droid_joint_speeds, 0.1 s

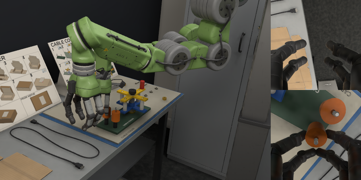R joints -44 32 18 42 143 113 71, 479 184 90, 0 0 -100, -43 90 0, 28, tips 18 -21 146, 18 23 147, -18 6 141, -18 -7 141. L joints 55 -7 87 35 117 152 45, 336 565 268, 1 0 -100, -96 29 -1, 35, tips 18 25 147, 18 -25 147, -18 -25 147, -18 25 147. Torso joints 823. Base. Camera -95 1259 737, 34 -85 -41, -91 -40 7

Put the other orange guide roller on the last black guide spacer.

[0.01, 0.00, 0.00, 0.00, 0.00, 0.00, -0.01, 0.89, 0.000, 0.000, 0.000, 0.000, 0.000, 0.000, 0.000, 0.000, 0.000, 0.000, 0.000, 0.000, 0.00, 0.01, -0.01, 0.00, 0.00, 0.00, 0.01, 0.72, 0.000, 0.000, 0.000, 0.000, 0.000, 0.000, 0.000, 0.000, 0.000, 0.000, 0.000, 0.000, 0.000, 0.000, 0.000, 0.00]
